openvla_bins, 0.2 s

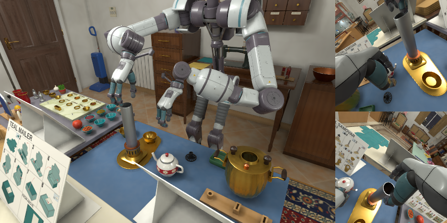R -185 -60 896, 5 87 49, -51 44 -74, 70, tips 21 13 153, 30 103 155, 5 103 155. L -9 46 992, 0 86 51, 49 -45 75, 28, tips 21 -34 153, 30 -82 154, 6 -83 154. Base. Camera 662, -4 -87 -49

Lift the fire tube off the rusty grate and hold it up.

127 131 130 128 128 128 150 128 128 128 128 128 128 128 128 128 105 131 149 125 133 125 60 128 128 128 128 128 128 128 128 128 128 128 128
